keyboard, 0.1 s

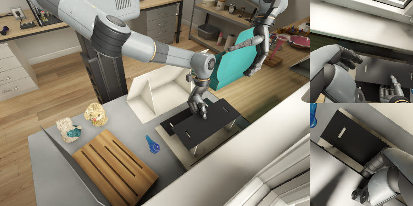R 195 538 421, 33 57 -75, -37 81 45, 4, tips 18 33 124, 24 54 124, 6 52 124, -13 51 120. L 324 342 532, -75 63 -21, -64 -61 46, 96, tips 17 13 122, 29 -106 123, 6 -107 125, -18 -107 121. Base. Camera 665, 0 73 68, 100 0 0

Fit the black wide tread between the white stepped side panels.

R> f1 x4 L> x1
